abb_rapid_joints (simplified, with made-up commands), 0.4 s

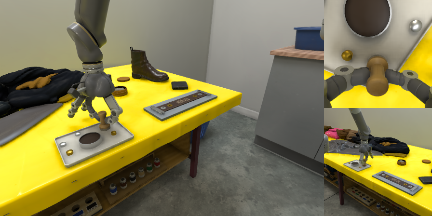R joints -4 66 -6 81 0 40 -22, 681 1 35, 0 0 -100, 100 9 0, 19, tips 0 -23 159, 30 124 157, 0 19 161, -30 124 157. Torso joints 856. Base. Camera 233 342 338, 46 -77 -44, -86 -51 -2
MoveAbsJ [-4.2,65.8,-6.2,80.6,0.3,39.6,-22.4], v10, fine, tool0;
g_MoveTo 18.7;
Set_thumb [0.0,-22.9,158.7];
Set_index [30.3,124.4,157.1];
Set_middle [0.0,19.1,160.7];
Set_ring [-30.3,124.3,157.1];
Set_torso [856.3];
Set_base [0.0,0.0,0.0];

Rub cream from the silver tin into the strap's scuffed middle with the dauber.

MoveAbsJ [-4.5,64.2,-6.3,81.7,0.1,40.2,-22.4], v40, fine, tool0;
g_MoveTo 0.9;
Set_thumb [0.0,-8.8,149.7];
Set_index [30.3,117.3,163.1];
Set_middle [0.0,-5.1,145.7];
Set_ring [-30.3,117.3,163.1];
Set_base [0.1,0.0,0.0];
